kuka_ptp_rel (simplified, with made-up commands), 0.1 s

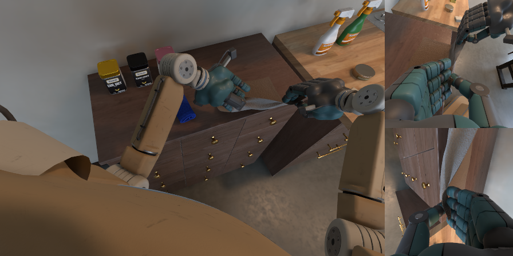R joints 22 8 88 32 -74 -37, 645 -130 1040, 50 44 -75, 53 53 66, 0, tips 0 -12 180, 43 5 183, 14 5 183, -14 5 183, -43 5 183. L joints 6 -2 113 32 -85 65, 519 68 1077, 46 -57 -68, -61 -76 22, 0, tips 0 11 179, 43 -5 183, 14 -5 183, -14 -5 183, -43 -5 183. Torso joints 732. Camera 78 28 1613, 44 21 -87, 43 -90 0

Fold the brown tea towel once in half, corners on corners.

R: PTP_REL {A1 -0.44, A2 0.15, A3 0.21, A4 0.20, A5 0.15, A6 -0.19}
L: PTP_REL {A1 0.09, A2 0.12, A3 -0.19, A4 0.55, A5 -0.25, A6 -2.84}
